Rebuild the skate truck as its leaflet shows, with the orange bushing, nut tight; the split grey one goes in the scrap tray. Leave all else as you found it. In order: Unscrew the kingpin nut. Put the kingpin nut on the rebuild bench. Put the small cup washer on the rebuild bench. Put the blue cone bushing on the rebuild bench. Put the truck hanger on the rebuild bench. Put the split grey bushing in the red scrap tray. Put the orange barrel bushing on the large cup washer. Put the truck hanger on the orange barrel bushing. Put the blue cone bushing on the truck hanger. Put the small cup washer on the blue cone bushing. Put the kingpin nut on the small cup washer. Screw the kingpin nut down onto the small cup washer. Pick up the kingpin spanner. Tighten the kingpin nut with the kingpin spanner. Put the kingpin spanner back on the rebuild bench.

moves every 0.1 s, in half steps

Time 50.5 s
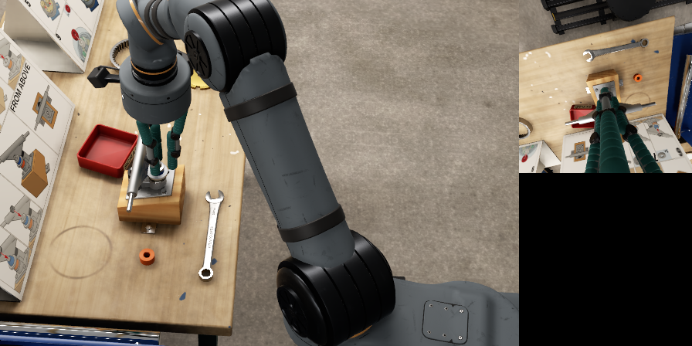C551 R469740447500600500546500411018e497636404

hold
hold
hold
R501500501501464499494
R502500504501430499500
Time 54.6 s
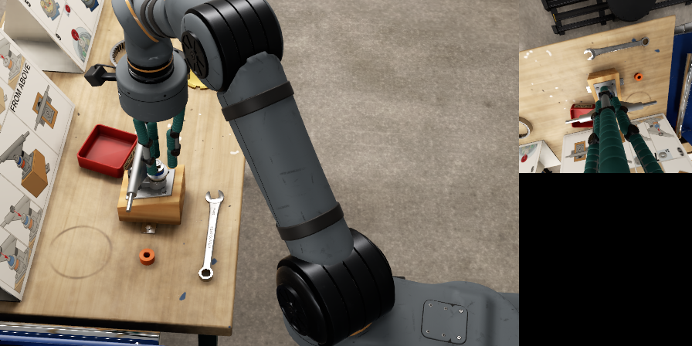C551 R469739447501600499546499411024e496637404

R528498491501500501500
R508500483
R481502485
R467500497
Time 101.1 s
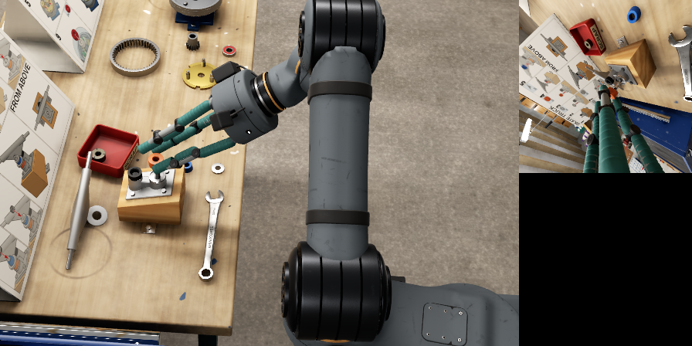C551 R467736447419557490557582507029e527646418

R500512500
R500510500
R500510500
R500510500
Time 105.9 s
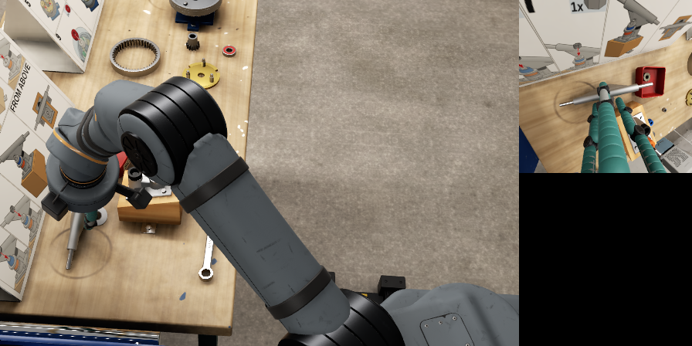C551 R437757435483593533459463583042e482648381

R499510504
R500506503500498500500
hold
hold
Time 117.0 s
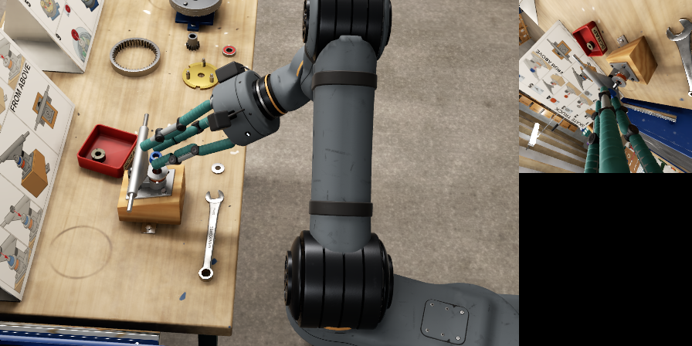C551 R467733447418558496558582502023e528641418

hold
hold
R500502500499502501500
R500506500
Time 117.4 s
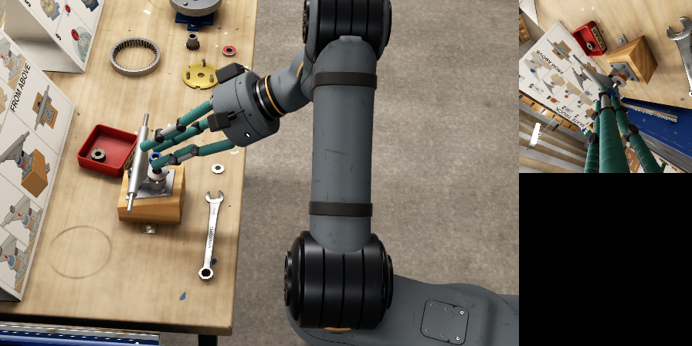C551 R467734446418557497557582501023e528641418

R500510500
R500512500
R500510500
R500510500
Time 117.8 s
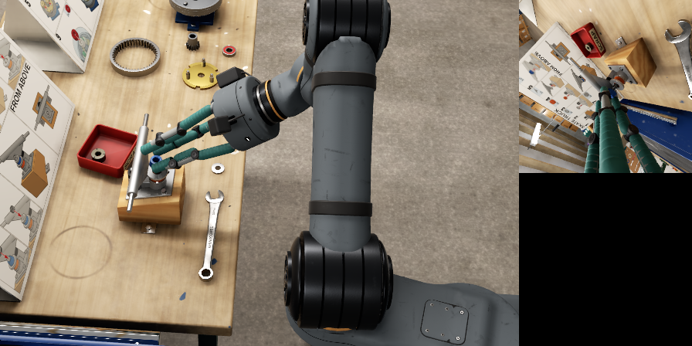C551 R467736446418557497557582502023e528642419

R500512500
R500512500
R500512500
R500512500
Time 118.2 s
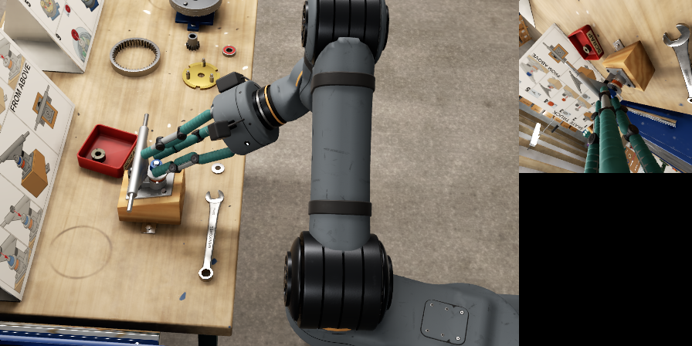C551 R467739446418557497557582502023e528644421

R500512500
R500510500
R500506500
hold
hold
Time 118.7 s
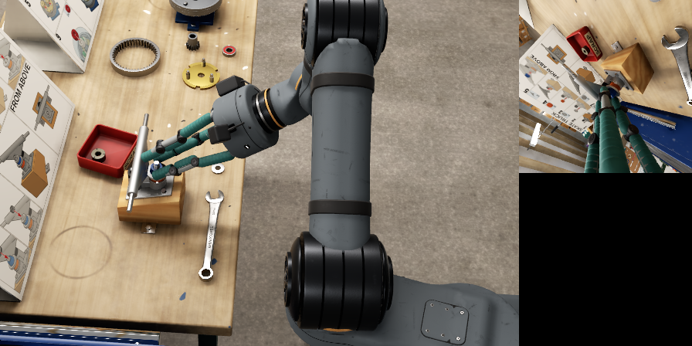C551 R467740446418557497557582502023e528646421

R500502500500500500510
R500502500500500500508
hold
hold
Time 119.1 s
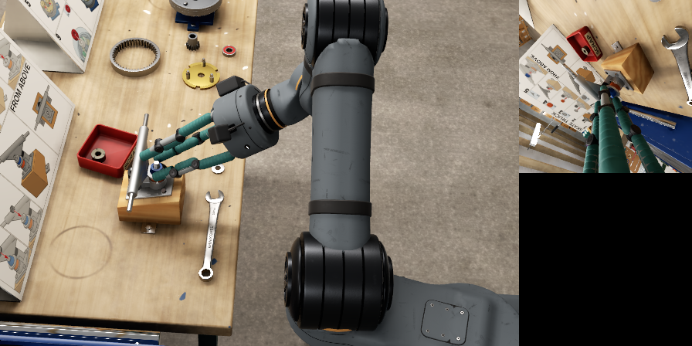C551 R467740446418557497557582502031e528646421

R503498500
R513480501
R523466505497504494503
R527472515484512482500
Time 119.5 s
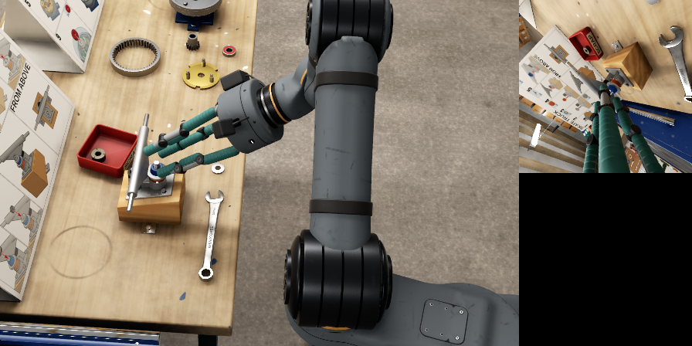C551 R470736447419558497558581500032e529642419

R528490523475520471500
R525508529474524467500
R525520529477526470500
R526522528478528471500
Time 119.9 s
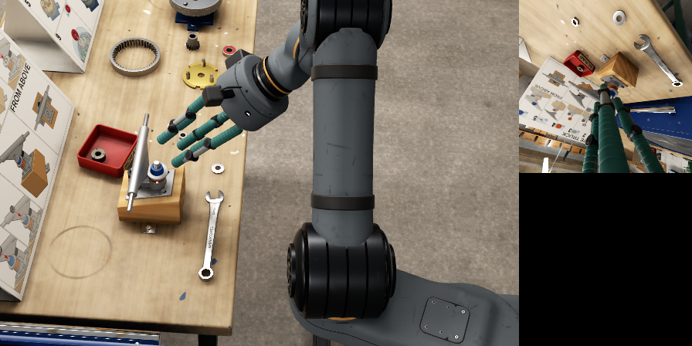C551 R476737452433574498573564476034e527636418

R526522528479528469500
R525526526481530468500
R523530525482530469500
R523530525485532469500
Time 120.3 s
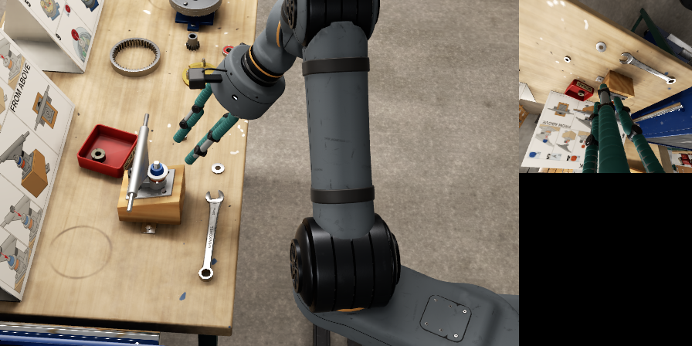C551 R481743458451587498577542451034e523635419

R525530523485534469500
R523532522488534469500
R520534522491534469500
R519534521493536469500
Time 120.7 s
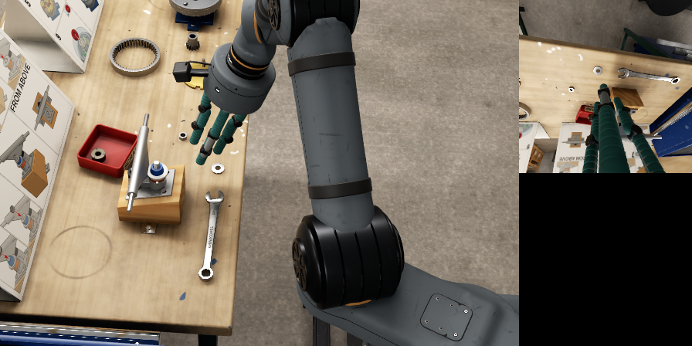C551 R486750463472596498569519430034e518638423

R520536519495538468500
R520544516496542463500
R516546512499542463500
R507528507501526479500
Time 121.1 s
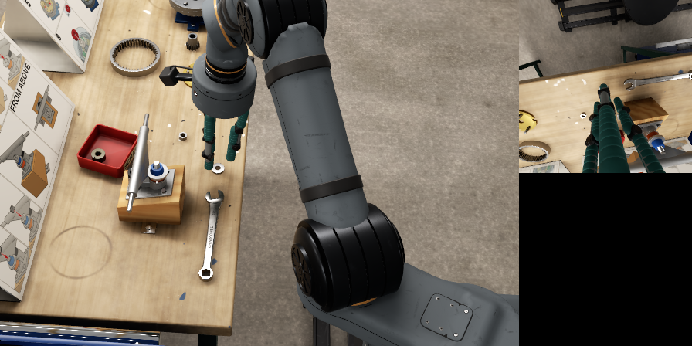C551 R491759467497600500548501412034e509646426

hold
R504500498501502499500
hold
hold
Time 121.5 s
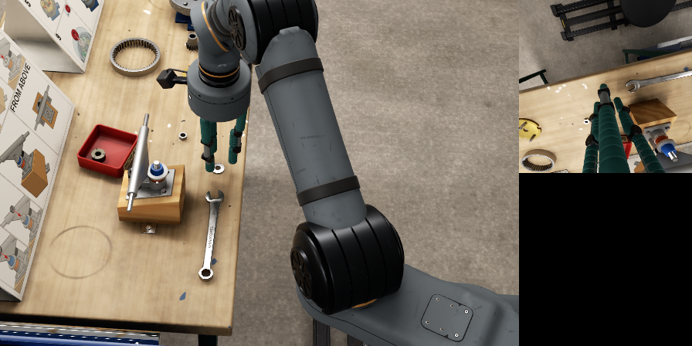C551 R491760467500600500545500410034e508647425

R499500499
hold
R500498497
hold
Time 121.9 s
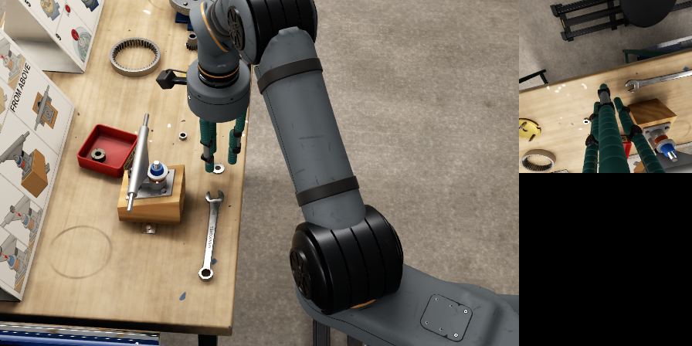C551 R491759467500600500545500410034e507647425

hold
hold
R501512501
R501524501497498500500
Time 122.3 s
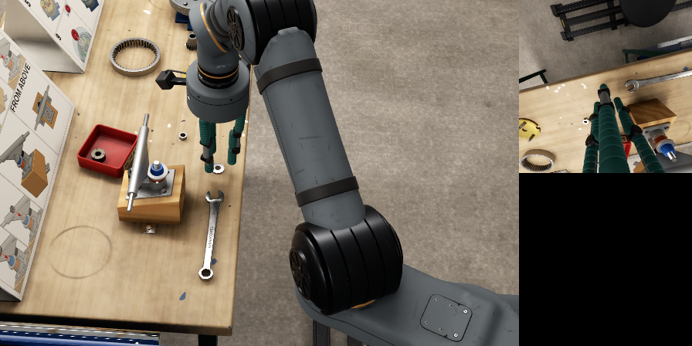C551 R491760467500600500545500411034e507648425

R501526501
R500522500
R500516500
R500512500
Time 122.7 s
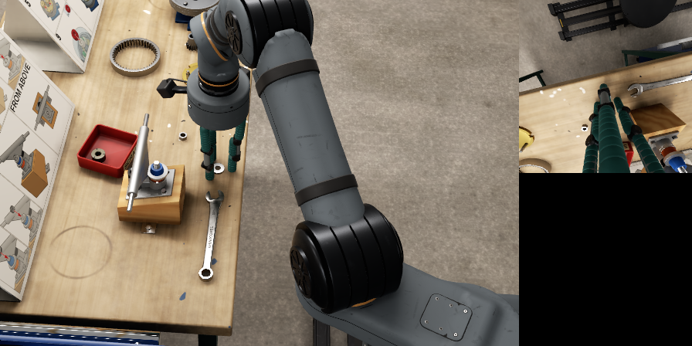C551 R491765467500600499545499411034e507651428

hold
hold
hold
R500502500500500500484
hold
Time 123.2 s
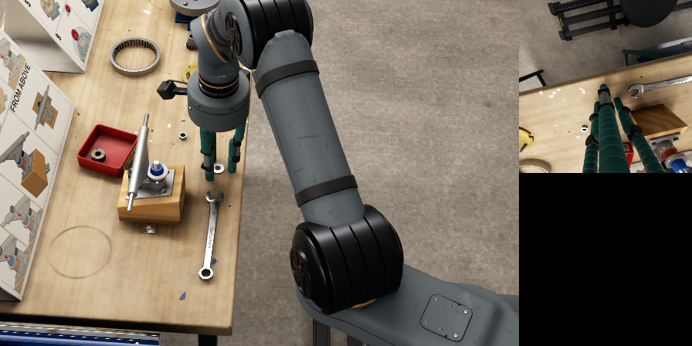C551 R491766467500600500545500411034e507651428

hold
R500502500
hold
hold
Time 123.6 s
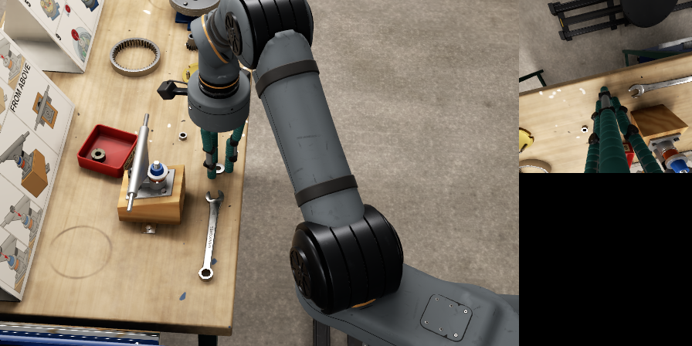C551 R491766467500600500545500411023e507651428

hold
R500502500500500500495
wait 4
R500490500
R499472499
R494432495
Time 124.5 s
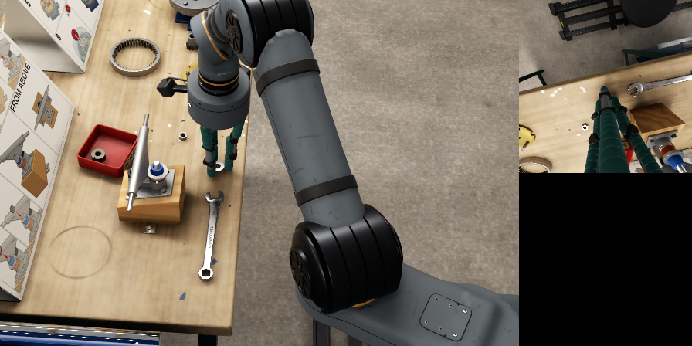C551 R491763467500600500545500411022e507649427

R485400486
R467388471
R448398453
R425422437
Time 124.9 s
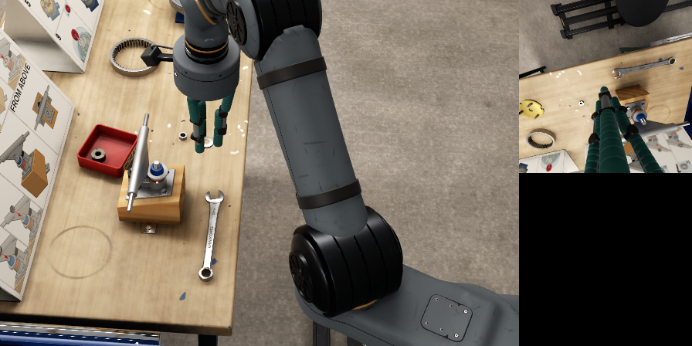C551 R484741461499600500545500411022e507637416

R415448427
R420480433
R436504448
R464510471
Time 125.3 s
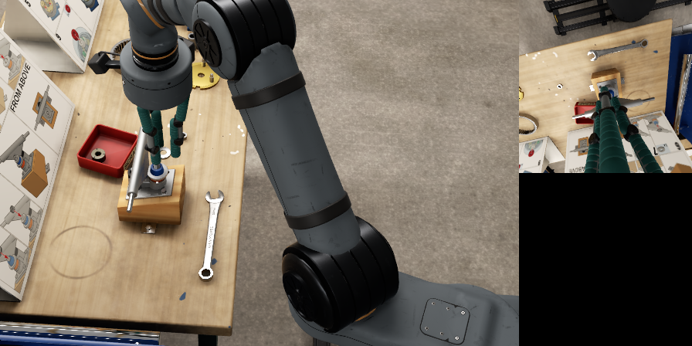C551 R468735448500600500545500411022e498634405

R487504490
hold
hold
hold
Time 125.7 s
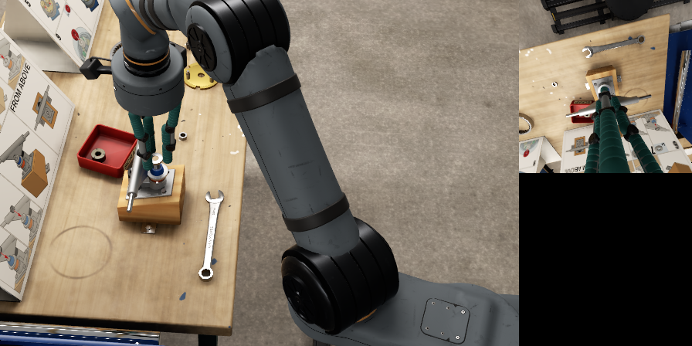C551 R467736447500600499545500411022e497634405

hold
R501502501
hold
hold
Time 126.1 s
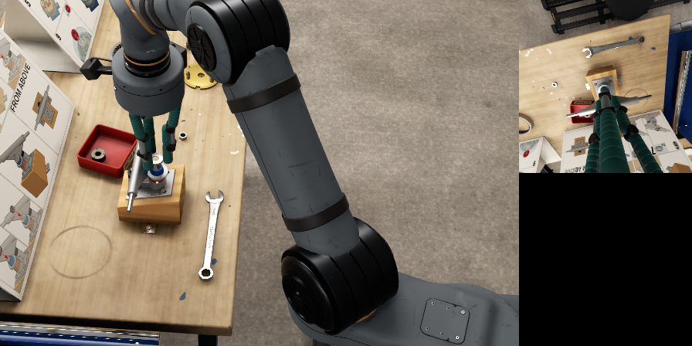C551 R467736447500600499545499411022e497634405

R499500501
hold
R500500500
R501504499
R501508499
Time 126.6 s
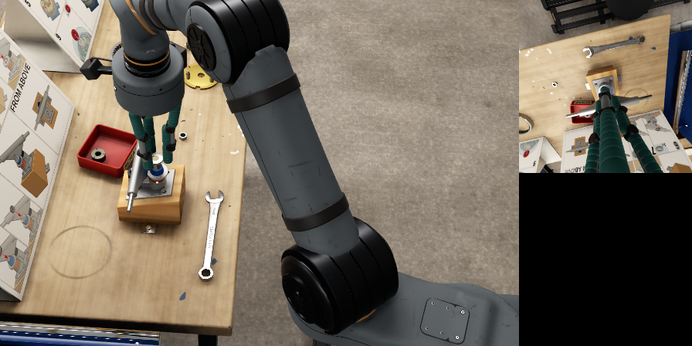C551 R467736447500600499545500411022e497635405

R500508500
R500508500
R500510500
R500510500
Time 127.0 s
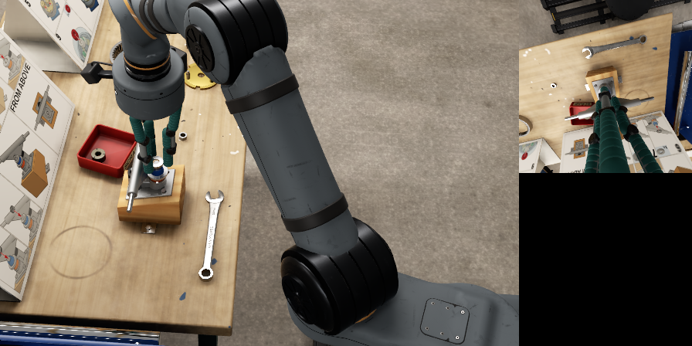C551 R467738447500600499545499411022e497635405

R500510500501500501500
R500510500
R499508499
R499508499
